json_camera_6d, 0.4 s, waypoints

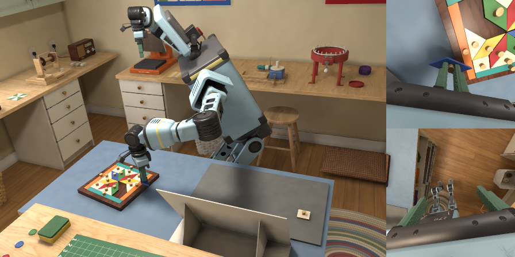R -283 -421 1905, 8 87 48, -11 -47 87, 110. L -216 211 1502, 9 87 48, -41 -41 81, 13. Base. Camera 971, -8 -87 -48
{"right": {"position": [-0.283, -0.421, 1.905], "rotation": [-0.990, 0.125, -0.060, -0.113, -0.472, 0.874], "gripper": 0.110}, "left": {"position": [-0.216, 0.211, 1.502], "rotation": [-0.906, 0.274, -0.323, -0.414, -0.409, 0.813], "gripper": 0.013}, "base": [0.000, 0.000, 0.000]}

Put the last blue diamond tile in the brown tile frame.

{"right": {"position": [-0.282, -0.422, 1.904], "rotation": [-0.990, 0.125, -0.061, -0.113, -0.471, 0.875], "gripper": 0.110}, "left": {"position": [-0.308, 0.213, 1.522], "rotation": [-0.913, 0.258, -0.316, -0.400, -0.414, 0.817], "gripper": 0.000}, "base": [0.000, 0.000, 0.000]}
